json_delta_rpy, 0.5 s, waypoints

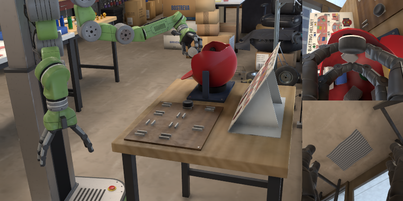R 260 -549 96, 0 0 -100, 78 63 0, 126, tips 18 -74 147, 18 74 147, -18 74 147, -18 -74 147. L 594 274 202, 43 -76 -48, -52 22 -83, 38, tips 19 26 146, 18 -28 147, -18 -5 140, -18 5 140. Base. Camera 729 -1446 629, -20 91 -36, 98 19 -6

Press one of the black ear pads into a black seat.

{"right": {"position": {"x": -0.3, "y": -0.9, "z": -0.6}, "rotation": {"roll": -0.3, "pitch": 0.0, "yaw": 0.1}, "ring": {"ring_x": 0.0, "ring_y": 0.1, "ring_z": 0.0}}, "left": {"position": {"x": 38.7, "y": -10.9, "z": -20.0}, "rotation": {"roll": -3.3, "pitch": 3.7, "yaw": 5.2}, "grip": 0.18, "thumb": {"thumb_x": -0.1, "thumb_y": -34.3, "thumb_z": -15.8}, "index": {"index_x": 0.0, "index_y": 49.1, "index_z": -26.0}, "middle": {"middle_x": 0.0, "middle_y": 21.5, "middle_z": -13.1}, "ring": {"ring_x": 0.0, "ring_y": -21.6, "ring_z": -13.2}}}
